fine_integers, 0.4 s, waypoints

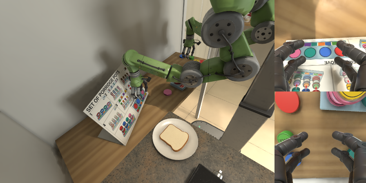R 417 -259 89, -1 1 -100, -1 100 1, 45, tips 19 -30 146, 18 30 147, -18 30 146, -18 -30 146. L 401 338 114, -6 -3 -100, -35 94 0, 60, tips 19 38 146, 18 -38 146, -18 -37 146, -18 38 146. Base. Camera -73 696 673, 61 -43 -67, -69 -71 -17
41702,-25924,8900,95,-31330,-148,4459,1868,-3021,14641,1842,3038,14652,-1842,3025,14616,-1842,-2993,14611,40130,33796,11378,5467,-30262,231,5988,1856,3798,14647,1842,-3790,14636,-1842,-3738,14636,-1842,3783,14644,0,0,0

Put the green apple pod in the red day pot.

43680,-36482,4625,85,-31408,23,4441,1790,-3058,14636,1842,3056,14640,-1842,3105,14612,-1842,-2978,14614,40125,33758,11398,5464,-30251,228,6026,1856,3816,14649,1842,-3759,14657,-1842,-3707,14639,-1842,3763,14647,-14,-13,-1
